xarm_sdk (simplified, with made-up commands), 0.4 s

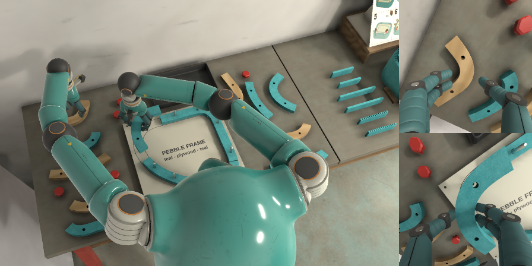R 472 167 112, 0 0 -100, -42 -91 0, 31, tips 0 -24 145, 12 24 146, -12 24 146. L 621 380 64, 0 0 -100, -81 -59 0, 48, tips 0 33 146, 12 -32 147, -12 -32 147. Base. Camera -304 185 1325, 49 -16 -86, -25 -97 4
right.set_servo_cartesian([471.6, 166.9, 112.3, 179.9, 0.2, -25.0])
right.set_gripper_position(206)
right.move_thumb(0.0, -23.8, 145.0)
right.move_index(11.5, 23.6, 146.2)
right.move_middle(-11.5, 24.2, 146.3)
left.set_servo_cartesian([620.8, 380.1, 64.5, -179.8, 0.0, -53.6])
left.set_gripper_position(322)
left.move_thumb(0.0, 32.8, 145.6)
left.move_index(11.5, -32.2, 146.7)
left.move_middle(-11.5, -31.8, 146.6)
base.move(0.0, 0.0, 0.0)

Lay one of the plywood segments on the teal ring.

right.set_servo_cartesian([471.4, 167.8, 102.7, 179.9, 0.2, -24.1])
right.set_gripper_position(106)
right.move_thumb(0.0, -11.9, 140.5)
right.move_index(11.5, 14.0, 143.5)
right.move_middle(-11.5, 13.9, 143.5)
left.set_servo_cartesian([619.3, 378.4, 28.3, -179.5, 0.4, -53.2])
left.set_gripper_position(323)
left.move_thumb(0.0, 32.9, 145.6)
left.move_index(11.5, -32.3, 146.7)
left.move_middle(-11.5, -32.0, 146.6)
